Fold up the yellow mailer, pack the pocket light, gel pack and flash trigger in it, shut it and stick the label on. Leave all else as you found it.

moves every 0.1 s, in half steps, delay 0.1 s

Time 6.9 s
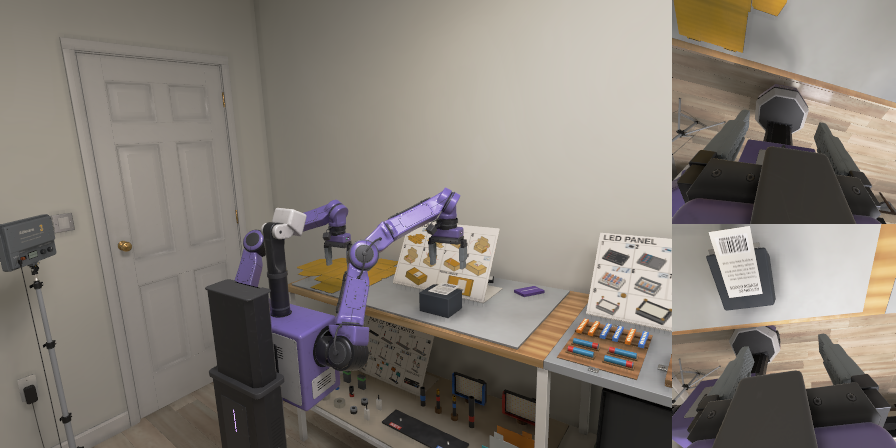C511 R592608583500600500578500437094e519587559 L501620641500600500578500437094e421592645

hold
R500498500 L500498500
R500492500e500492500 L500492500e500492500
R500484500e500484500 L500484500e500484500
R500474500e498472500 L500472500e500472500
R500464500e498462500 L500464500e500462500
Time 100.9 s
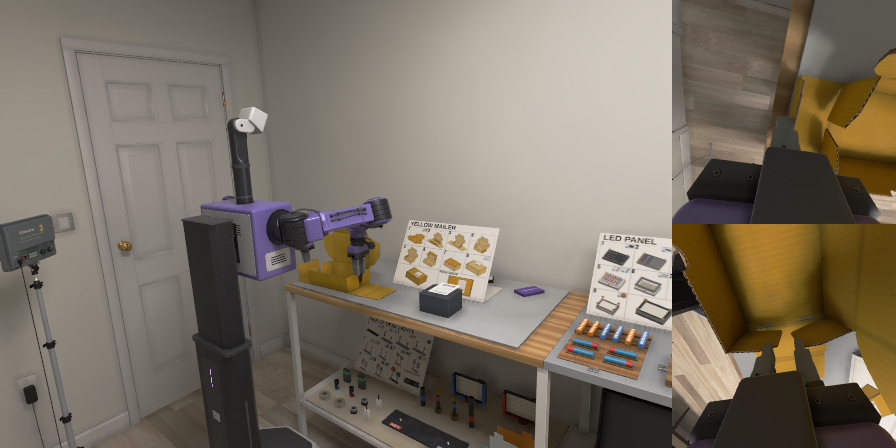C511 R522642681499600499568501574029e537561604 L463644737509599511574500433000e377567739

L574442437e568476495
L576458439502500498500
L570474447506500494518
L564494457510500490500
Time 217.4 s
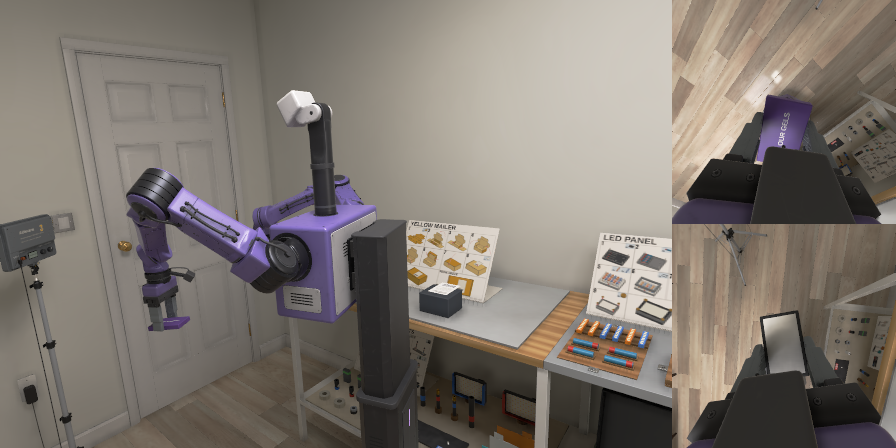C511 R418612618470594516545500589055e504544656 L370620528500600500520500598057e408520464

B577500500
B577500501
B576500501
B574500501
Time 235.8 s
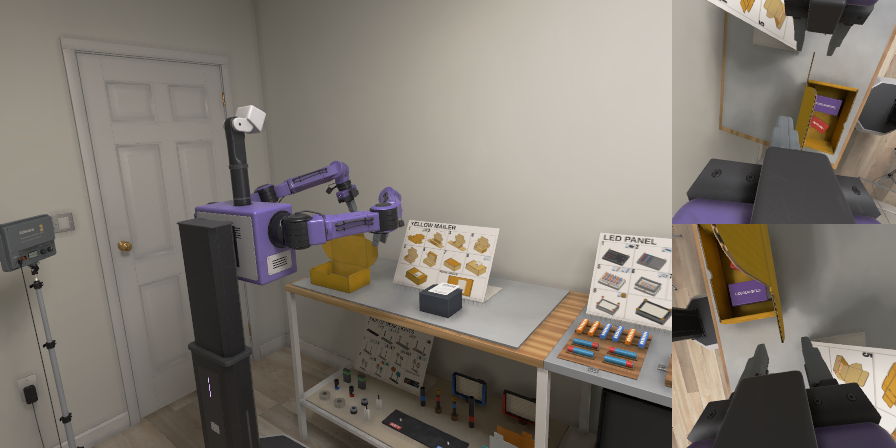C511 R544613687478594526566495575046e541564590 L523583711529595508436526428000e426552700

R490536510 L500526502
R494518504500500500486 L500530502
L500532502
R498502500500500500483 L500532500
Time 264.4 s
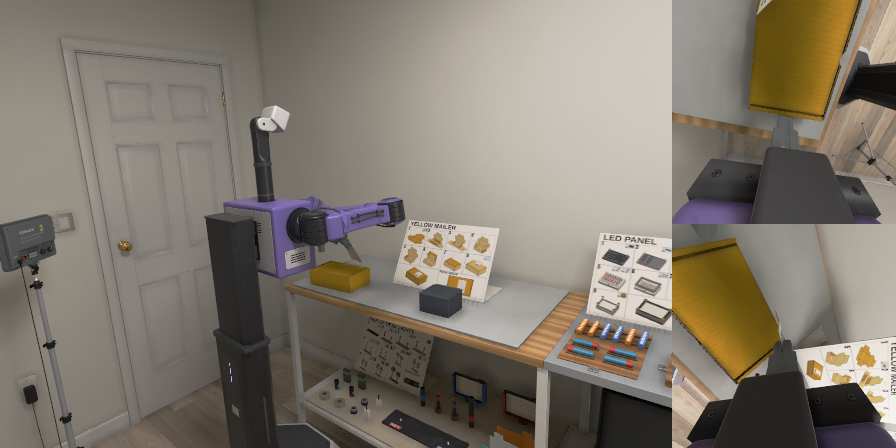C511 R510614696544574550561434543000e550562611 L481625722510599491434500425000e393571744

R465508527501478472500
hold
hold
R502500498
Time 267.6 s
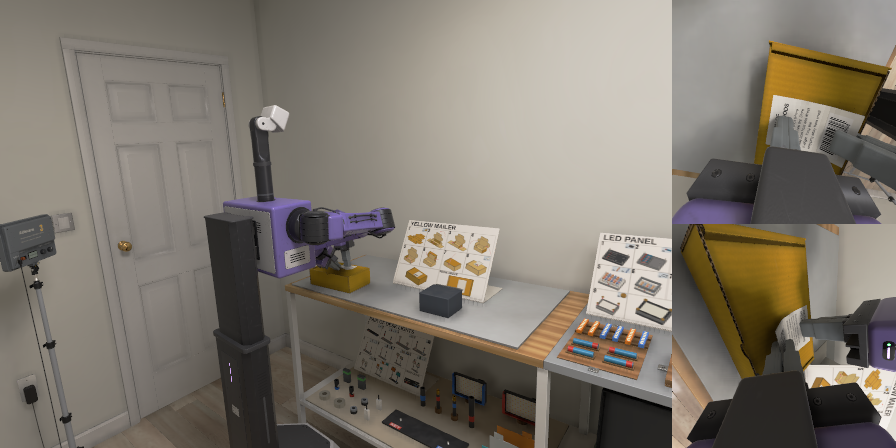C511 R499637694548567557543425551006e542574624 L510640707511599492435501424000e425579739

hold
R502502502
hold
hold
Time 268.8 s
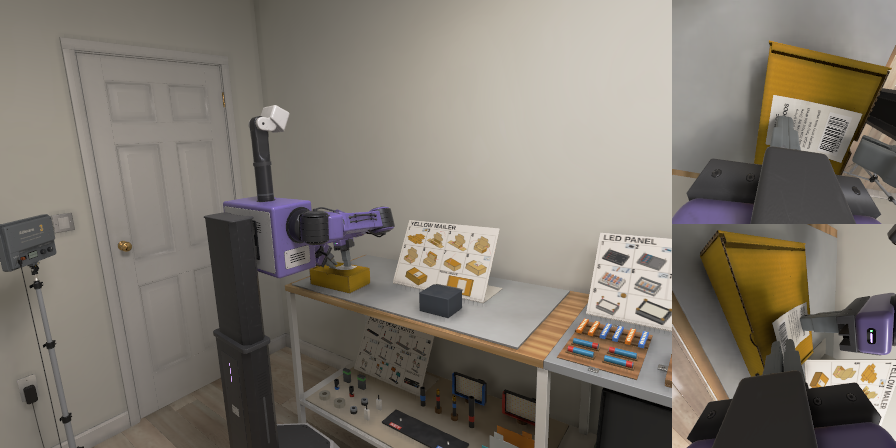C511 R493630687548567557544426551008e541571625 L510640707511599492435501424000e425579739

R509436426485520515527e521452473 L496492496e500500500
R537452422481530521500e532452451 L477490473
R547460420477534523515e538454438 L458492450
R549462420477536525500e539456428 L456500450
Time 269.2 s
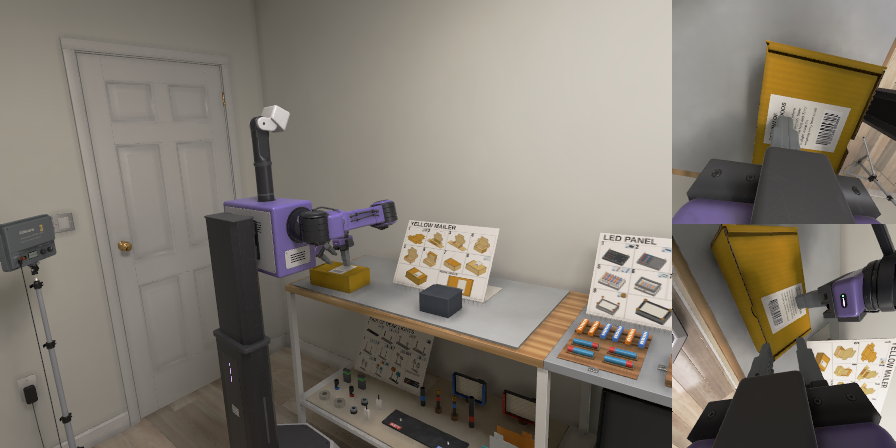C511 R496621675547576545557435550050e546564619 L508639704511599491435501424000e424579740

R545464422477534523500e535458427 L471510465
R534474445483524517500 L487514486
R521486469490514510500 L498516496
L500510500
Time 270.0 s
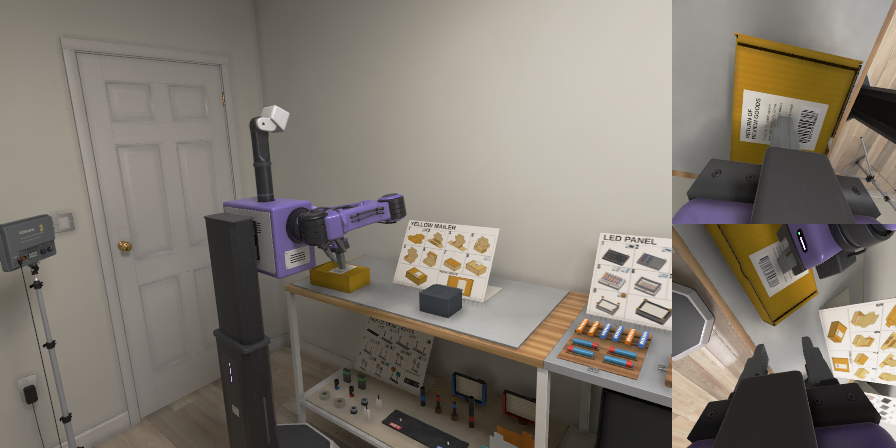C511 R502616665544585529571447547050e550559609 L504641700511599491435501424000e422579740

L456492450
L456502450
L471510465
L489514486
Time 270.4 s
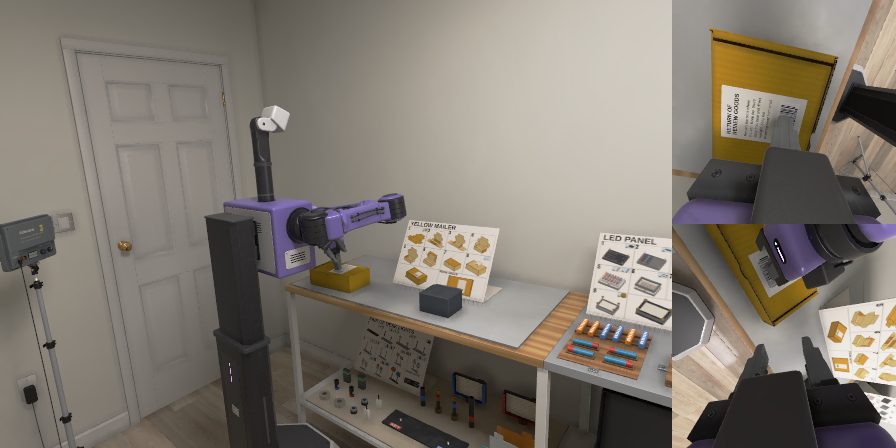C511 R501616665544585529571447547050e550559609 L498640694511599491435501424000e420578741

L498514496
L502510500
hold
hold
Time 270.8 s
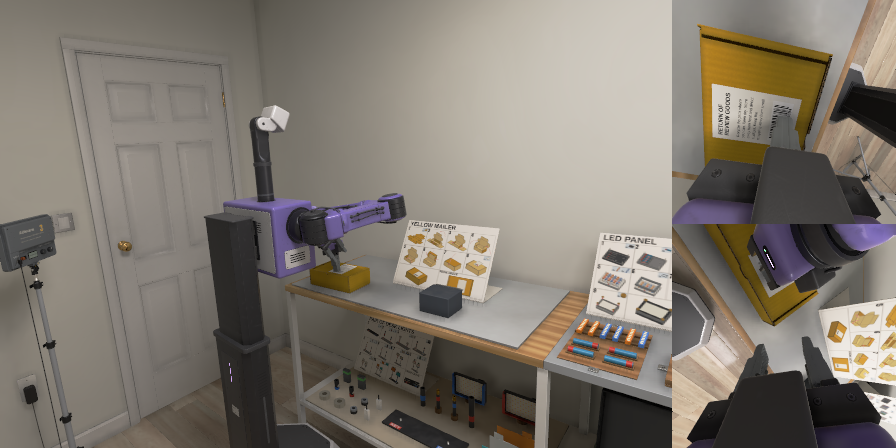C511 R501616665544585529571447547050e550559609 L498641693511599492435501424000e420578741

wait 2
L500480500498500500510e498498500
L498450504498500500524e494478504
R500500500 L481418519e469462513
L460400540500500500537e447446518
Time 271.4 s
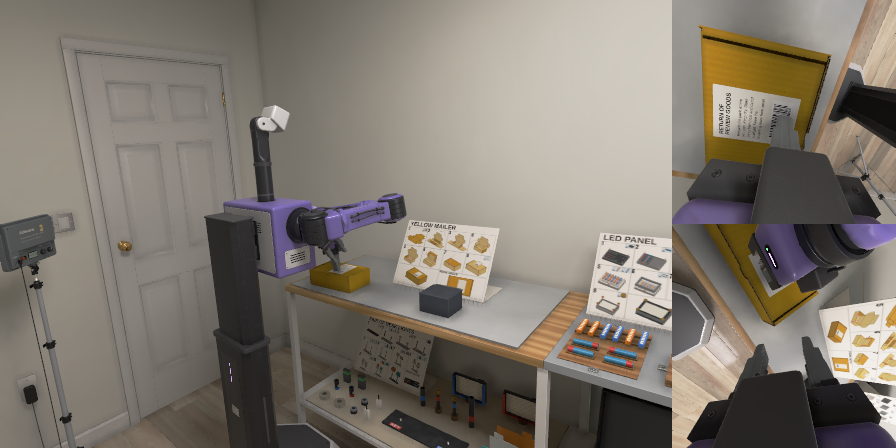C511 R502616665544585529571447547050e550559609 L498639693511599491435500424000e420578741

L436404559e415450521
L425414575500500500540e397456518
L417430589500500502540e382470513
L414442598500500502523e380478503
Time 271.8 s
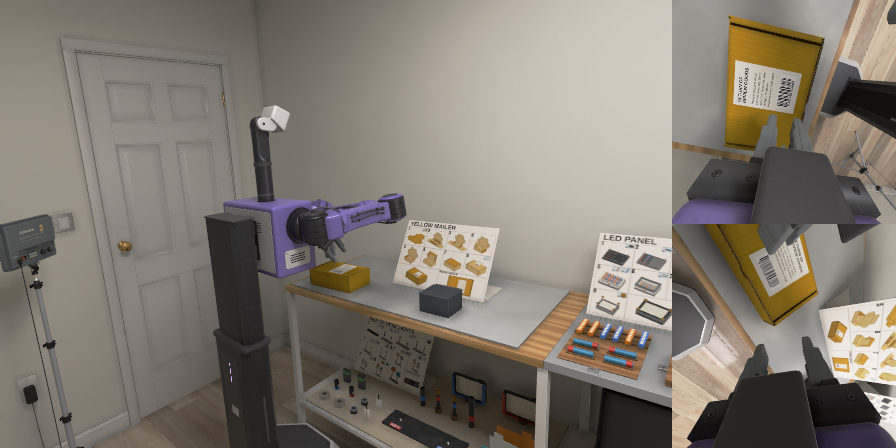C511 R501616665544585529571447547050e550559609 L490624700511599491435501424037e409570744

L412452604e378486497
L410460604500500502510
L410466606
L414470602
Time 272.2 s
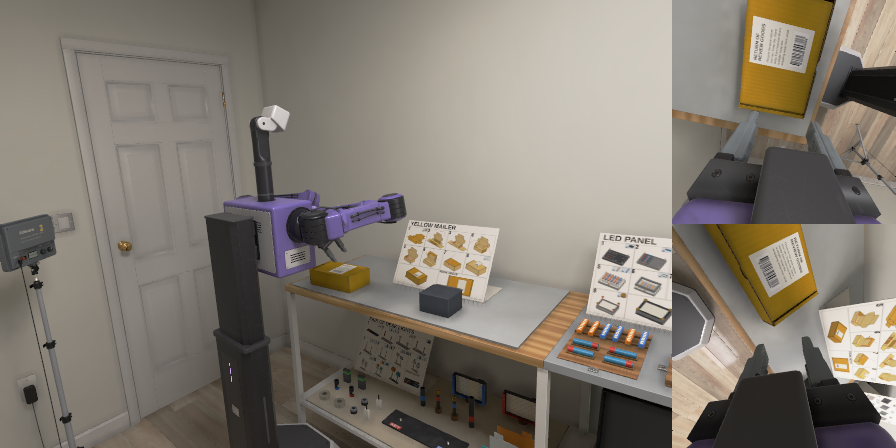C511 R501616665544585529571447547050e550559609 L475615718511599491435501424070e385566743

L437478575
L464488543
hold
hold
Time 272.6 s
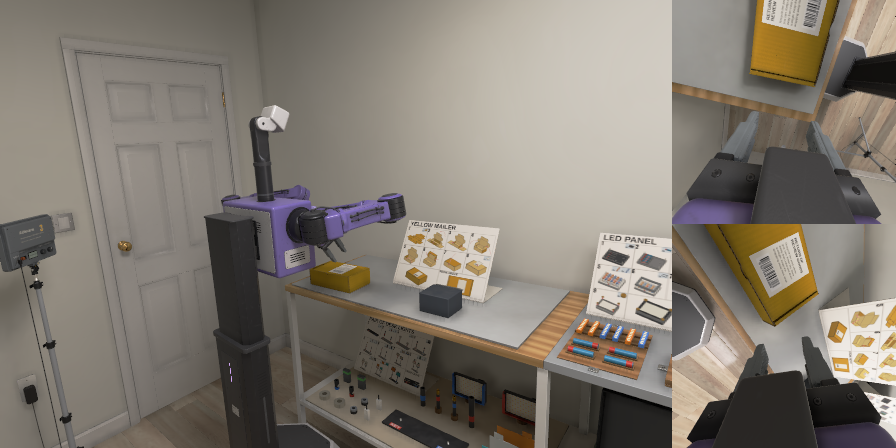C511 R501616665544585529571447547050e550559609 L465611729511599491435500424070e376565741

hold
hold
hold
hold
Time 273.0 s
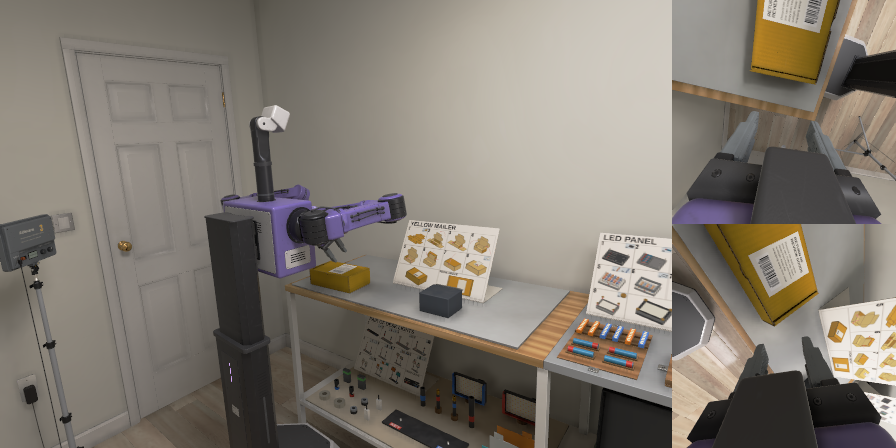C511 R501616665544585529571447547050e550559609 L465611730511599491435500424070e376565741

hold
L500500500
hold
hold
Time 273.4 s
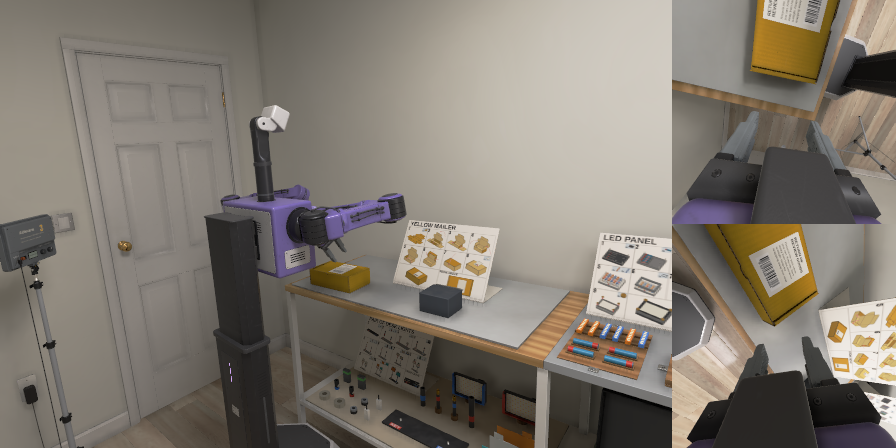C511 R501616665544585529571447547050e550559609 L465611730511599491435500424070e376565741

hold
hold
hold
hold
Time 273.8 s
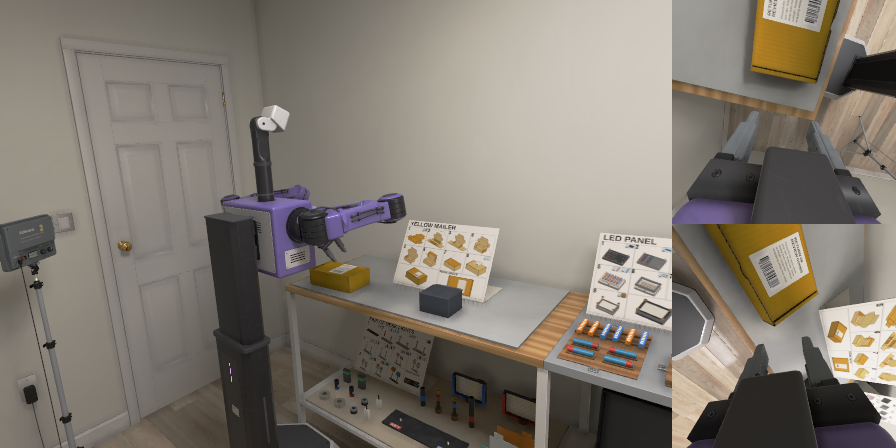C511 R501616665544585529571447547050e550559609 L465611730511599491435500424070e376565741

done
